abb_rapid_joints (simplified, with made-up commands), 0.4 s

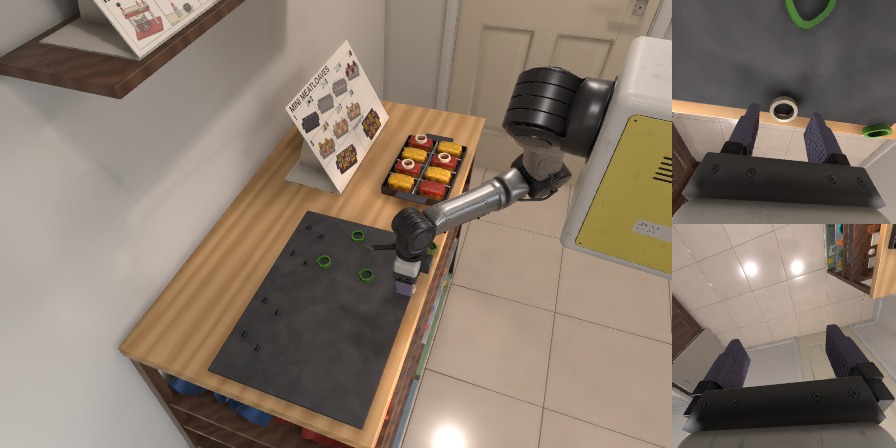R joints 104 8 -89 65 -78 98 -121, 598 5 520, 0 0 -100, 0 100 0, 94. L joints 42 -5 139 126 158 89 -49, 14 419 46, 0 0 -100, 100 9 0, 56. Torso joints 631. Base. Camera -692 188 992, 60 36 -72, 47 -88 -5
T_ROB_R: MoveAbsJ [103.9,7.7,-89.0,65.3,-78.5,98.3,-121.4], v10, fine, tool0;
T_ROB_R: g_MoveTo 94.0;
T_ROB_L: MoveAbsJ [41.6,-5.5,139.3,125.6,157.9,89.0,-49.4], v10, fine, tool0;
T_ROB_L: g_MoveTo 56.3;
Set_torso [630.9];
Set_base [0.0,0.0,0.0];

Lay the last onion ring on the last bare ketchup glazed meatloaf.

T_ROB_L: MoveAbsJ [40.9,-5.7,140.0,122.8,158.8,86.6,-48.7], v30, fine, tool0;
T_ROB_L: g_MoveTo 50.3;
Set_base [0.1,0.0,0.0];
